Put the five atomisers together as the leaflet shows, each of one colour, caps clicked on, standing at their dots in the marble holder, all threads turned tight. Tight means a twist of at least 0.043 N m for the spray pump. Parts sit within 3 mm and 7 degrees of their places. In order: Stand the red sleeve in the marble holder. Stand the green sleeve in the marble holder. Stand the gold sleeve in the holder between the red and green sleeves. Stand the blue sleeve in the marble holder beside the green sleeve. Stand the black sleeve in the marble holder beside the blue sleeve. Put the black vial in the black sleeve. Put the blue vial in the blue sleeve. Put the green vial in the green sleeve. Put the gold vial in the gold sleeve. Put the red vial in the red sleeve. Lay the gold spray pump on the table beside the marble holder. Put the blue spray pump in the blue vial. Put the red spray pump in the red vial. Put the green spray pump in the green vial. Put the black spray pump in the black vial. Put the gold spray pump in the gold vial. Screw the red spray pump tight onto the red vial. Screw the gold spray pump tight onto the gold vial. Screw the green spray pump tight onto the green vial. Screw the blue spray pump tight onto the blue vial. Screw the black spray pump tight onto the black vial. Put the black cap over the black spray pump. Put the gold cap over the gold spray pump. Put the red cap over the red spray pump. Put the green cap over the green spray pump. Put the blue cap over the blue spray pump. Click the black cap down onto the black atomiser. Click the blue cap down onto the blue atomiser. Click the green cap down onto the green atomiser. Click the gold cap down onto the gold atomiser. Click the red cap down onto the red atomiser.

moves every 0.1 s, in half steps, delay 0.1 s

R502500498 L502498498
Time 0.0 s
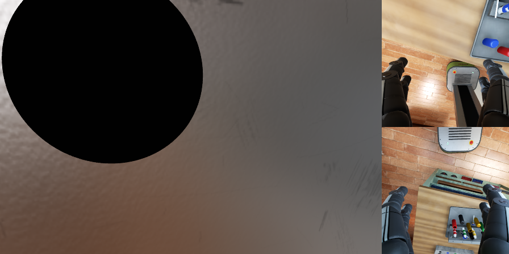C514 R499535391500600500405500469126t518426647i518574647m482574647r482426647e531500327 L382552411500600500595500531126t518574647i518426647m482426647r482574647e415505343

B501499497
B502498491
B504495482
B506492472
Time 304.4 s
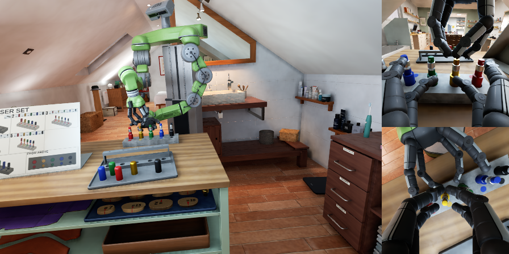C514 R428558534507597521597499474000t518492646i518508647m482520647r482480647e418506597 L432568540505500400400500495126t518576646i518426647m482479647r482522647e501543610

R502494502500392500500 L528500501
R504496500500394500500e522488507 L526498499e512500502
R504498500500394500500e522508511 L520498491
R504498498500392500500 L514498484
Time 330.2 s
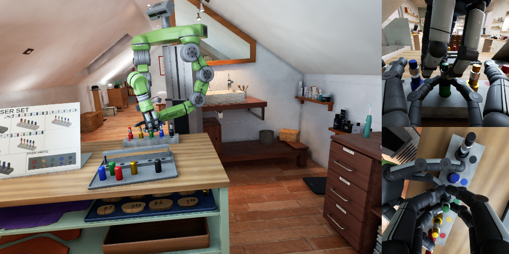C514 R444565532520598508540500408000t518492646i518508647m482514648r482487648e422523601 L440568532505500400400500495126t518576646i518426647m482487648r482512648e508543612

R502500498502538498500
R502500496500554498500
R500500496500568500500
R500500496500574500500
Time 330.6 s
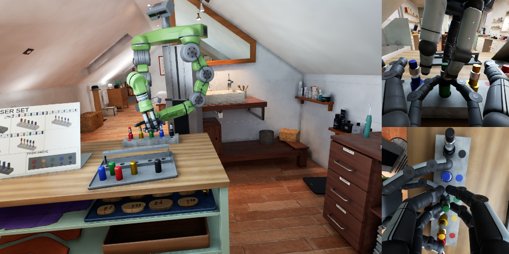C514 R444565531523597502509500400000t518492646i518508647m482514648r482487648e421526602 L440568532505500400400500495126t518576646i518426647m482486648r482512648e508543612

R500500494500572500500
R500500494500560500500
R500500496500546500500
R498500500498526500500
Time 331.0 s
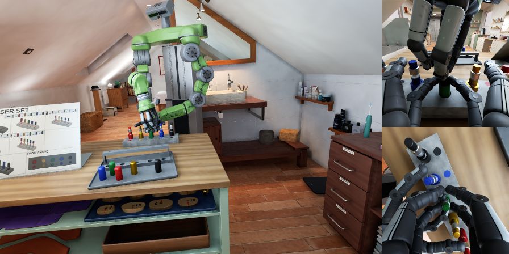C514 R444565529521597492462501408000t518492646i518508647m482514649r482488648e421530605 L440568532505500400400500495126t518576646i518426647m482485649r482511647e508543612

hold
hold
hold
Rm500506500r500489500
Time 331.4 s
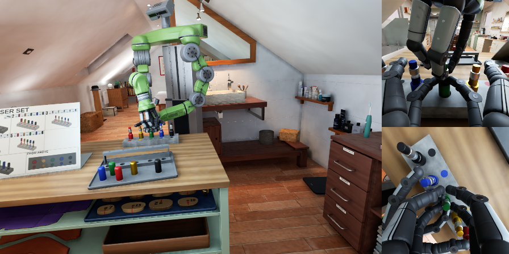C514 R443565529520597490455500411000t518492646i518508647m482514649r482488648e421532607 L440568532505500400400500495126t518576646i518426647m482485649r482511647e508543612

Rm500509500r500488499
Rm500511500
Rm500506500r500492499
Rm500500499r500500501
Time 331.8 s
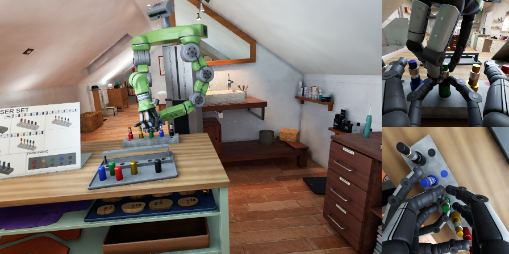C514 R443566529520597490455500411000t518492646i518508647m482523649r482477647e421532607 L440568532505500400400500495126t518576646i518426647m482486649r482511648e508543612

R500498502m500497498r500503500
Rr500504500
Rm500498499
hold
Rr500501500
